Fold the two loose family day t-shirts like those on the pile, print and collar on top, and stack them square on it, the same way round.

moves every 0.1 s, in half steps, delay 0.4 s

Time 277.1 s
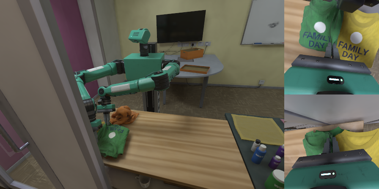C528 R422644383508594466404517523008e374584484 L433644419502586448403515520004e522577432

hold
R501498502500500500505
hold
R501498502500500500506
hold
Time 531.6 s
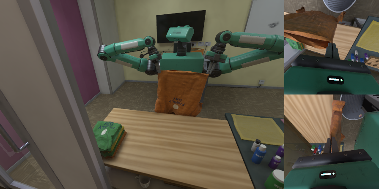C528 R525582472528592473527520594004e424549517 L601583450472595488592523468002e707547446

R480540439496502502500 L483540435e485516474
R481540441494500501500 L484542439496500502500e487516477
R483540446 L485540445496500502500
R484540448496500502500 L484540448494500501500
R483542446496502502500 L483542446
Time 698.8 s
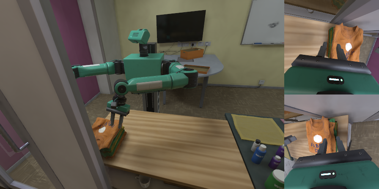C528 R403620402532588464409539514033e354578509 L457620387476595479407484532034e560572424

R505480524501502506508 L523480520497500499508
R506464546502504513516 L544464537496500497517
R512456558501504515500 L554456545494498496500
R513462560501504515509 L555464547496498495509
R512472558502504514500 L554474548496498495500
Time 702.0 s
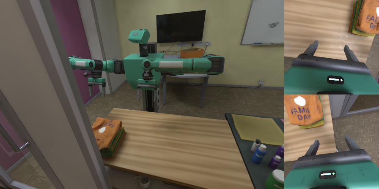C528 R414609455491594467404500527090e347565531 L500609430490594467404500529090e598560435

done
